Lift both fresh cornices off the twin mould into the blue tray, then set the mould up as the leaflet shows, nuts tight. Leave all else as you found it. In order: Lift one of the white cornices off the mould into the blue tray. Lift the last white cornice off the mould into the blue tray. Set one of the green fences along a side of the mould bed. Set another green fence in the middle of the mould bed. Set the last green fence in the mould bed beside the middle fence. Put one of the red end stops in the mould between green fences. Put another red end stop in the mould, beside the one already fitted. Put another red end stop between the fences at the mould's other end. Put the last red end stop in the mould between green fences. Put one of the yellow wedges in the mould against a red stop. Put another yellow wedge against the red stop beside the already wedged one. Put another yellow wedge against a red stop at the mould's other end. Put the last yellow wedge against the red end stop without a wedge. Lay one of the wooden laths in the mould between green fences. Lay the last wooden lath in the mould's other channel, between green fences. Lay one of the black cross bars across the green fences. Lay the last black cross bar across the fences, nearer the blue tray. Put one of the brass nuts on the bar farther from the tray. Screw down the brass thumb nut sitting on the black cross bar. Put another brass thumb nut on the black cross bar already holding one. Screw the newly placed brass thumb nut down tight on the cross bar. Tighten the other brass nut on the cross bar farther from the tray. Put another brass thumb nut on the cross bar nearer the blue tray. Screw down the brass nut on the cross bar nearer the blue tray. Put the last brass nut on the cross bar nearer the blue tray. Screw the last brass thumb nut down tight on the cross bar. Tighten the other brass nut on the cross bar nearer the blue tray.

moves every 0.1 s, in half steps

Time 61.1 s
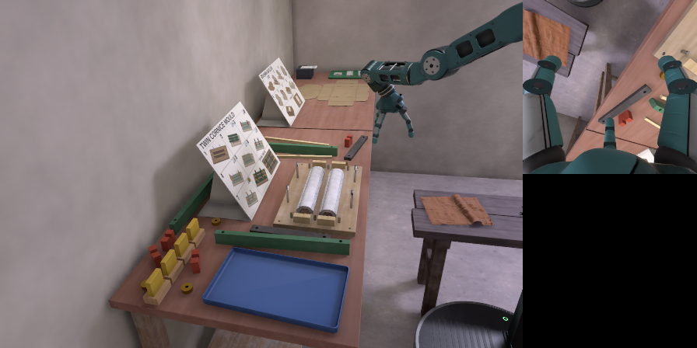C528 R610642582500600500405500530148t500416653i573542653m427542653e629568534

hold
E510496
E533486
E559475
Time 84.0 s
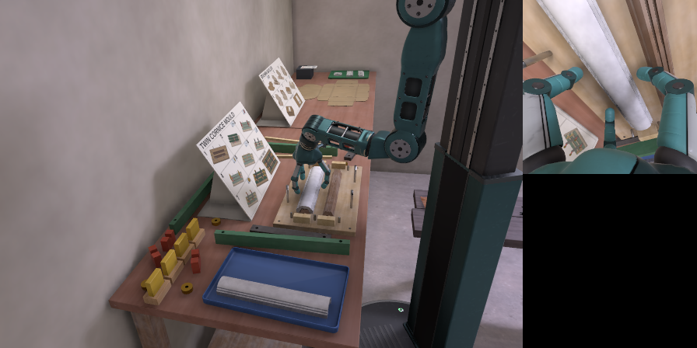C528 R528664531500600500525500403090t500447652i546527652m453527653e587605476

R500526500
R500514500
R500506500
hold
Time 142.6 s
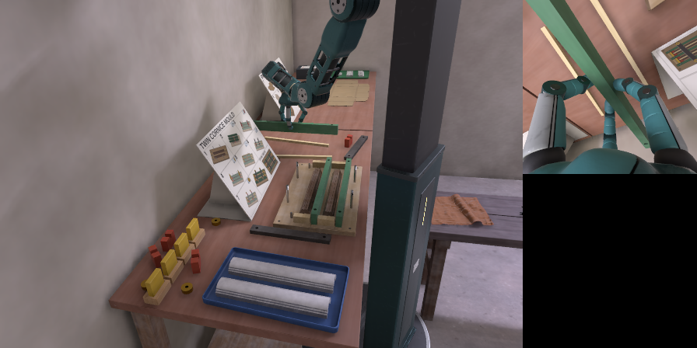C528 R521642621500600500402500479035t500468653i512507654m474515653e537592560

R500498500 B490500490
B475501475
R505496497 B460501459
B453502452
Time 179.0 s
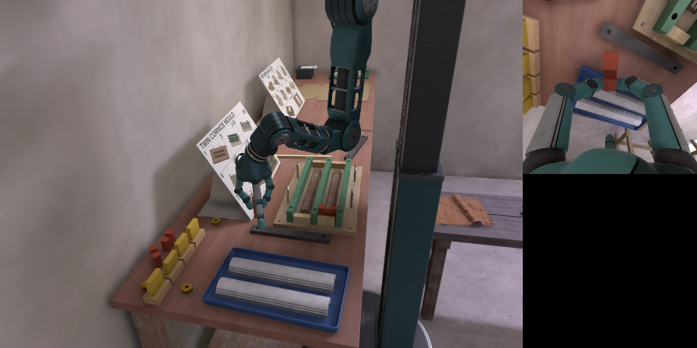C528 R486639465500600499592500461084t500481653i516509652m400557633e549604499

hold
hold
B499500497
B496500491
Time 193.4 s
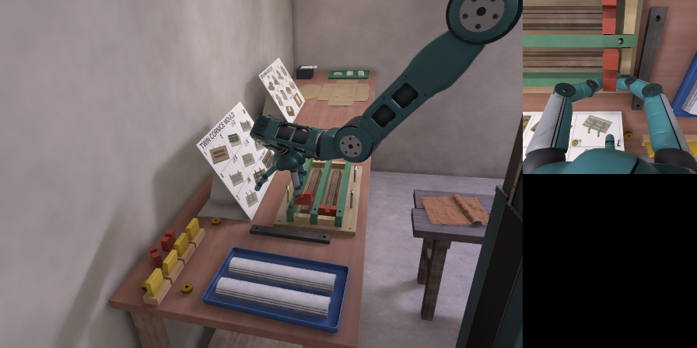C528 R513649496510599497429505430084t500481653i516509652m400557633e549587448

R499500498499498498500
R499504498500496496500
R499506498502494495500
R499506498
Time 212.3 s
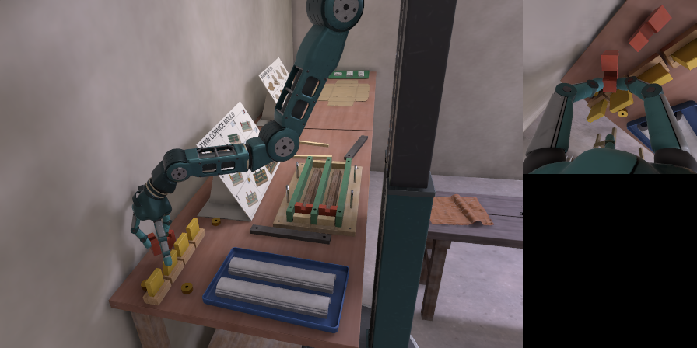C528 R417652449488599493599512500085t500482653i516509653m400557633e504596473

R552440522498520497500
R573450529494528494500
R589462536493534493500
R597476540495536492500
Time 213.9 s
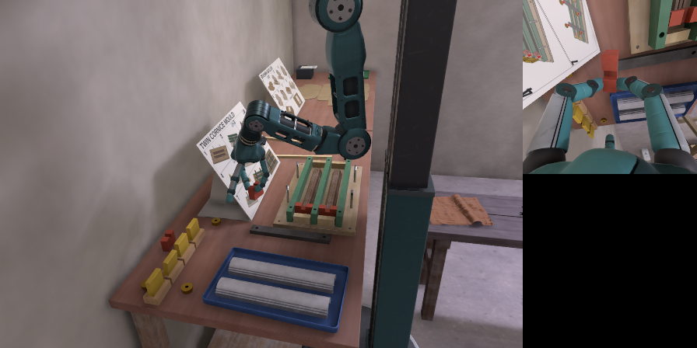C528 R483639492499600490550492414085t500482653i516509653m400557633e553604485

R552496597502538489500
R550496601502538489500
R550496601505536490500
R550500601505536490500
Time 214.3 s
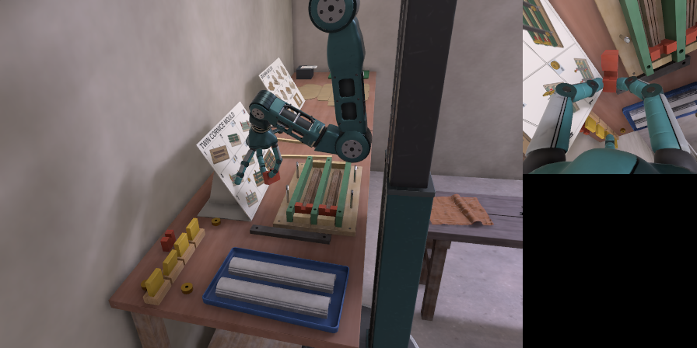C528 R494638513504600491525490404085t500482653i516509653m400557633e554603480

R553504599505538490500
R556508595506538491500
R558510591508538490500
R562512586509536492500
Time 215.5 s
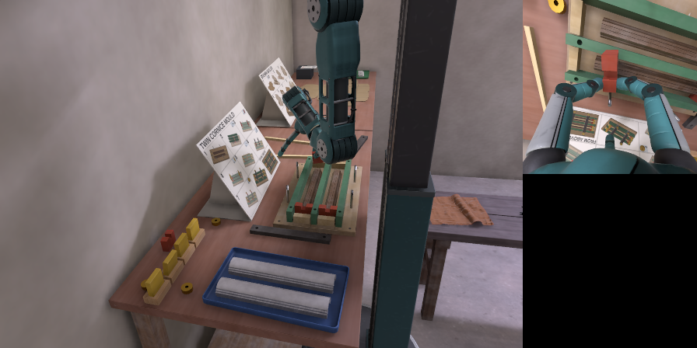C528 R535645555511599502449507415085t500482653i516509653m400557633e542604479

R583508544517536496500
R573510541515530498500
R559514536513524499500
R537512524509514499500
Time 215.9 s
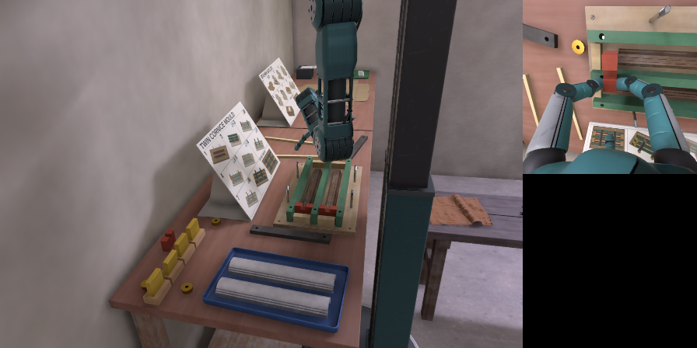C528 R551648564513599509430516430084t500482653i516509653m400557633e541605482

R517508513504508500500
hold
R500502500
hold
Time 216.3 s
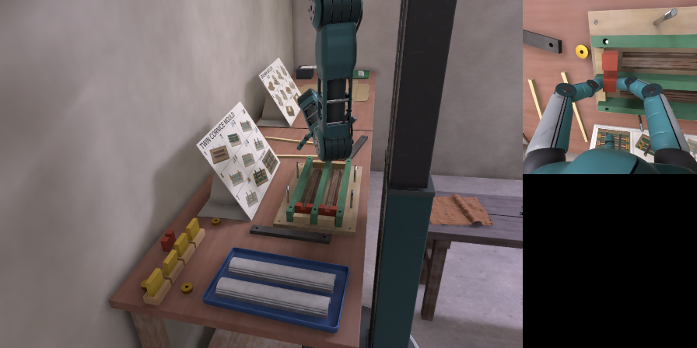C528 R552648565513599510429517432084t500482653i516509653m400557633e541605482

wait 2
R500500500499500498500
R500500500498500497500
R499502498495498496500
R500504496492498495500
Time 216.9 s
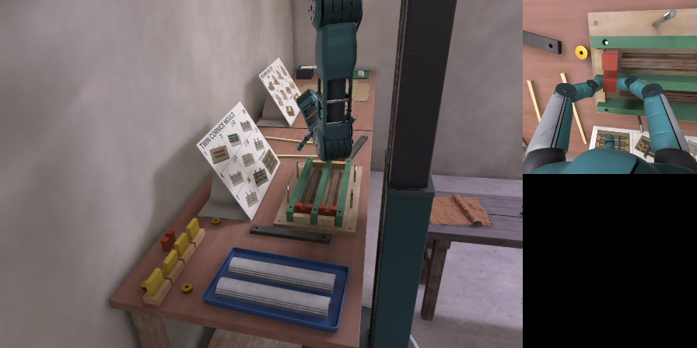C528 R553648565515598509429517432084t500482653i516509653m400557633e541605483

R500506496491498494500
R499508498494500494500
R499508498496500498500
R499510498
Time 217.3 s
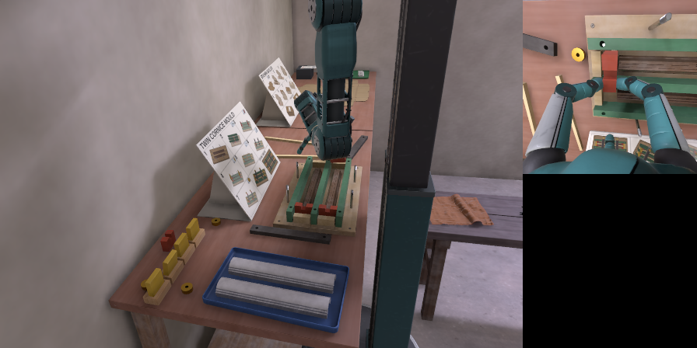C528 R552650564518598504430516430084t500482653i516509653m400557633e540605485

R500508500
R498508501
R498506501501500502500
R500506500500500504500
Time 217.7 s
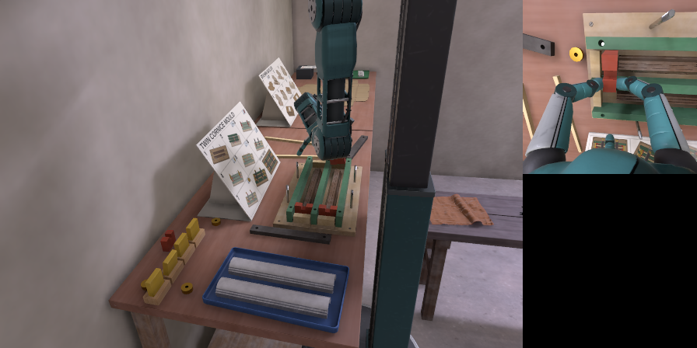C528 R552652564518598504430516430084t500482653i516509653m400557633e540605485

R503506498503500508500
R506508498503500512500
R506514498503500512500
R504518500503500508500
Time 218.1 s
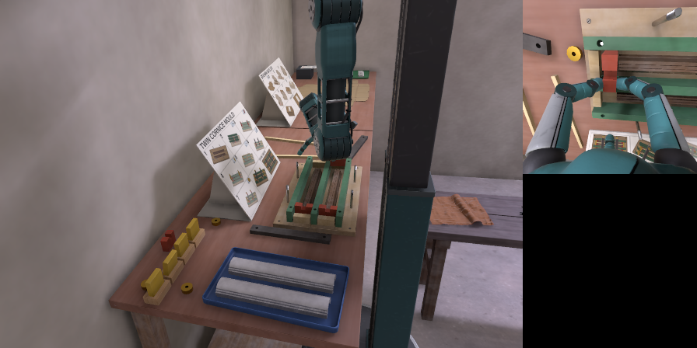C528 R553654564511599506429512430084t500482653i516509653m400557633e541605483

R502524496502500503500
R501528497501500502500
R501526497
R499520498
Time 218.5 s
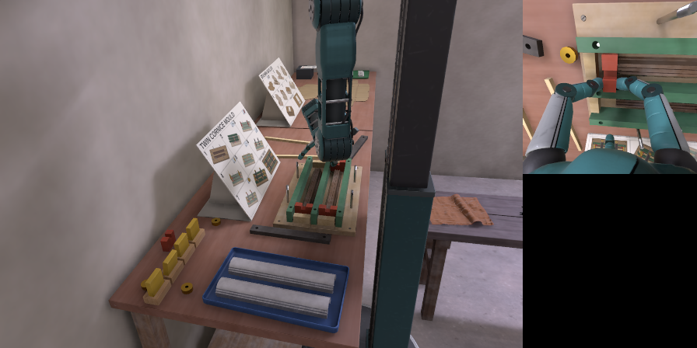C528 R553659563509599506429511430084t500482653i516509653m400557633e541605482

R499512498
hold
hold
Rt500490500i506504500
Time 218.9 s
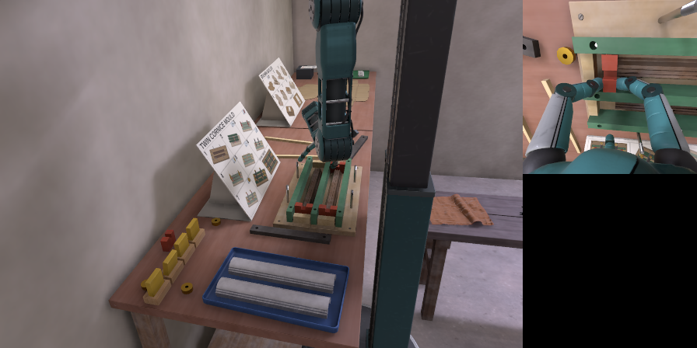C528 R553660563509599507429511430085t500481653i516509653m400557633e541605481

Rt500486499i510505500
Rt500488498i509505499
Rt500493499i507504500
Rt500502500i501500500
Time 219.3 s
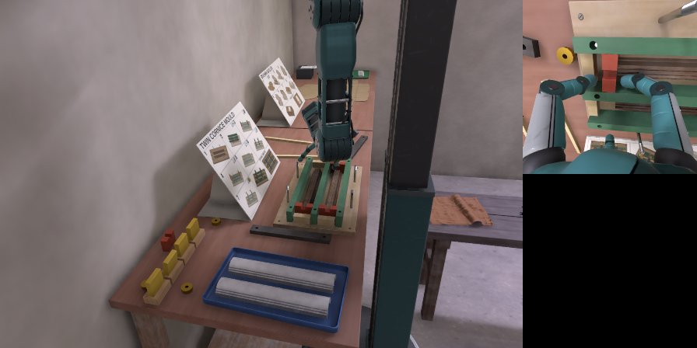C528 R553661563509599506429511430100t500468651i525514652m400557633e541605481

Rt500505501i498499501
R500500500t500506501
Ri498499500
hold
hold
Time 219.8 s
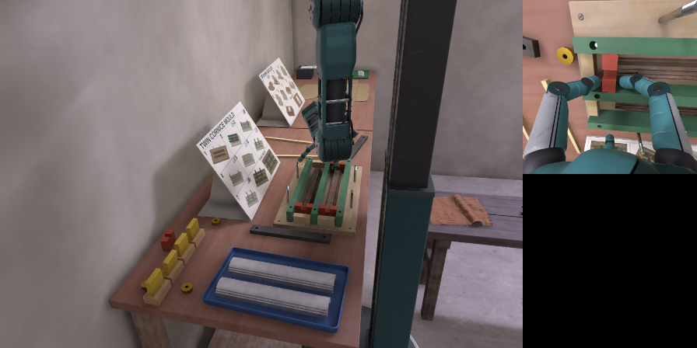C528 R553661563509599507429511430094t500474653i522513653m400557633e541605481

R499496498
R499490498
R500478500
R500468500
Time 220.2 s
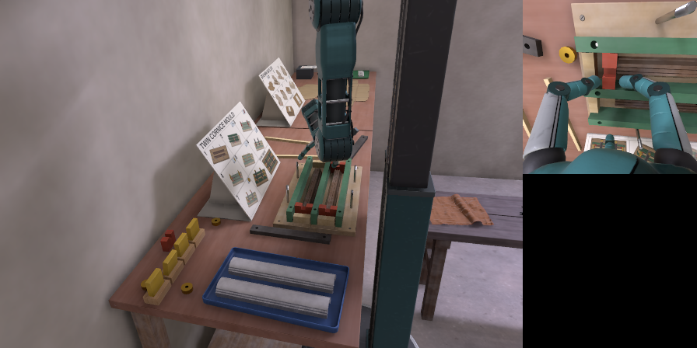C528 R553659563509599507429511430094t500474653i522513652m400557633e541605481

R497460499498498501500
R488460496498496501500
R470462490497492502500
R453468482495486503500
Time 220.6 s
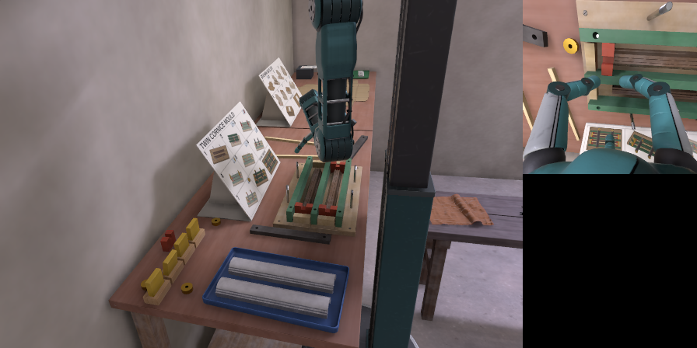C528 R549649562508600505432509427094t500474653i522513652m400557633e541605481

R434470471493478504500
R419470459493472504500
R413468449493470504500
R413468442496468505500
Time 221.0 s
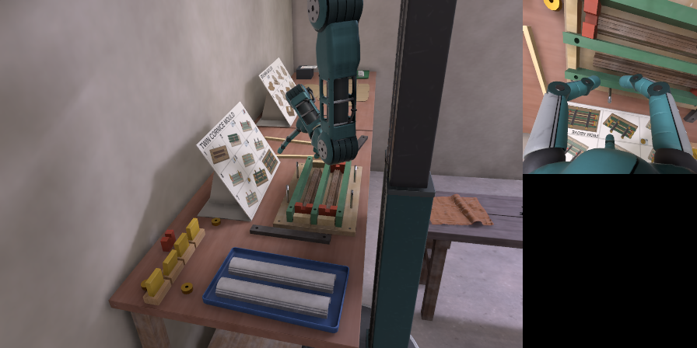C528 R535644554505600503445505417094t500474653i522513652m400557633e543604478

R414468436498466504500
R414470432498464504500
R414474429499464503500
R417478425499464503500
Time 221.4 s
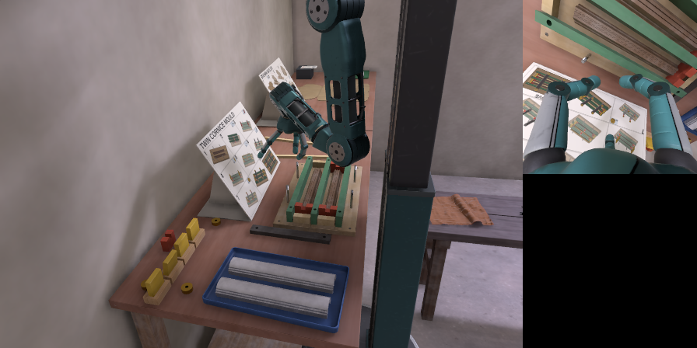C528 R515637539503600504470504405094t500474653i522513652m400557633e549604474

R420480423501464502500
R421482420502464503500
R423484416502464503500
R425488415504464502500
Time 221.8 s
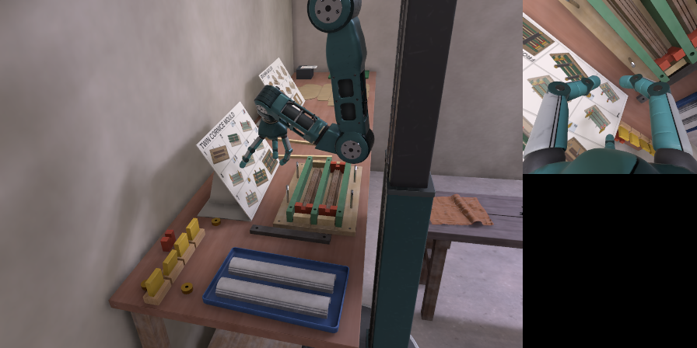C528 R499633522501600506496506400094t500474653i522513652m400557633e554603478

R426490414507462503500
R425494412507462503500
R426496410507464503500
R427500411508464502500
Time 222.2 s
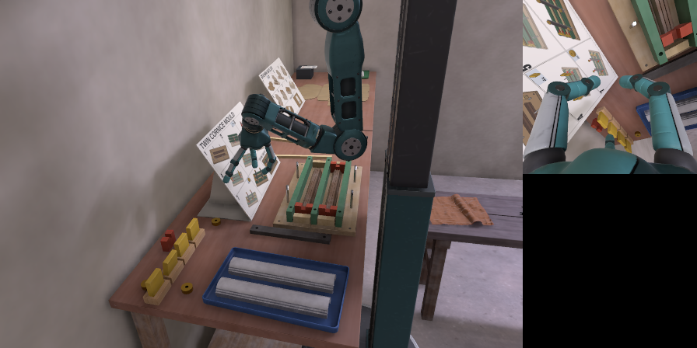C528 R486632506498599511519512402094t500474653i522513652m400557633e551604485

R425504412509462504500
R422506415509462504500
R420510418508464502500
R416512423508466502500
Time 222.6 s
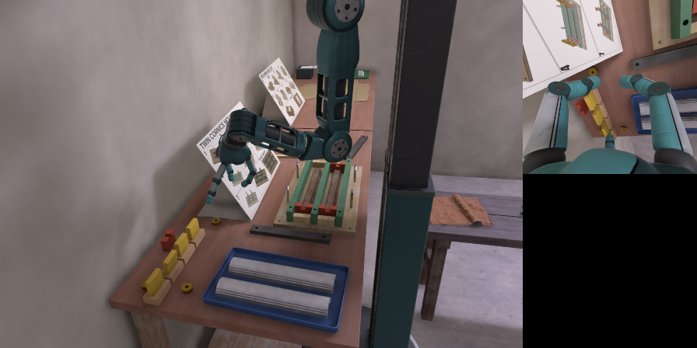C528 R470633489493598518543519412094t500474653i522513652m400557633e540605484

R411518431507468503500
R408522438506470501500
R405526447503472501500
R402530454500474500500
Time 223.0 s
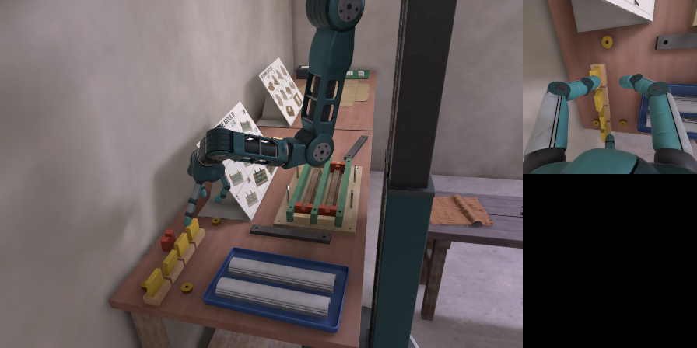C528 R449638475488597520563523426094t500474653i522513652m400557633e526603478

R400534459497476499500
R399538465497478499500
R402540470496482498500
R408542475494484499500
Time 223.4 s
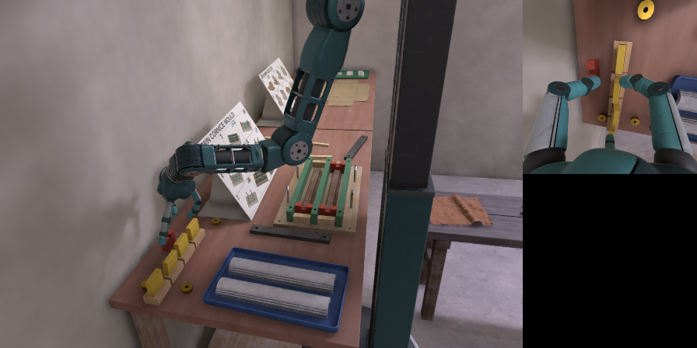C528 R429646467488598517574520435094t500474653i522513652m400557633e511599472

R424544482494488499500
R442544487494492499500
R460540492496494500500
R472536497
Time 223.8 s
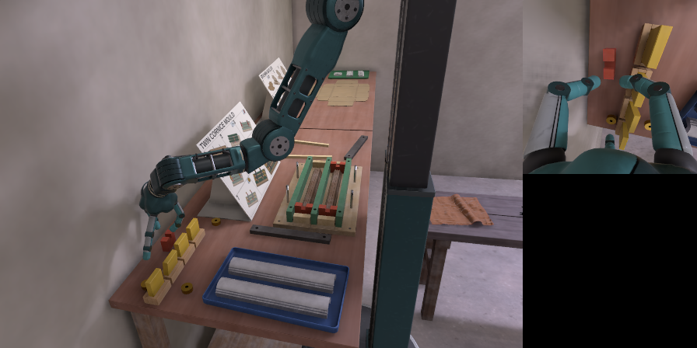C528 R418655464488598513578518439094t500474653i522513652m400557633e500593469

R486526500498498501500
R493516500
hold
R500502500
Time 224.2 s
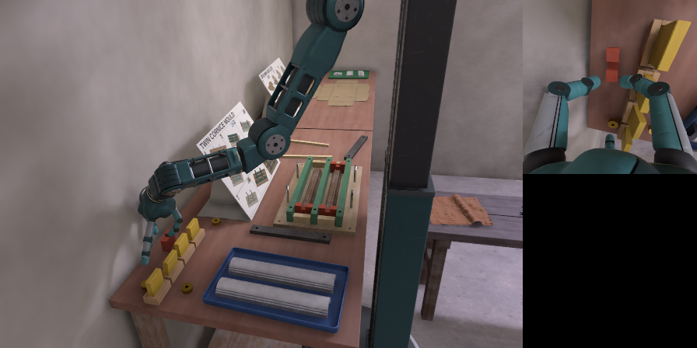C528 R416658464488598513578517440094t500474653i522513652m400557633e498591469

hold
hold
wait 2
R499504503
R500514504500502500500
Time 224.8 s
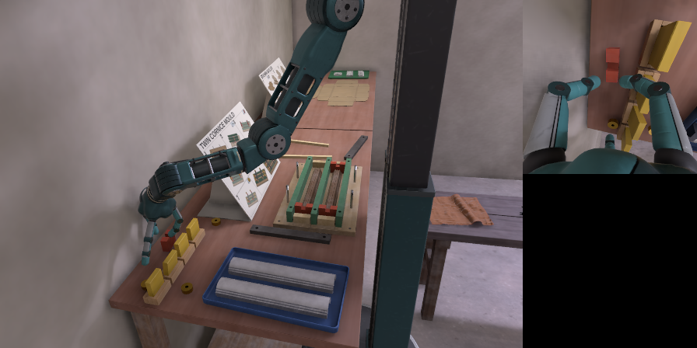C528 R416659464488598512578518440094t500474653i522513652m400557633e498592469

R500522504
R499528503
R501530502
R501524502
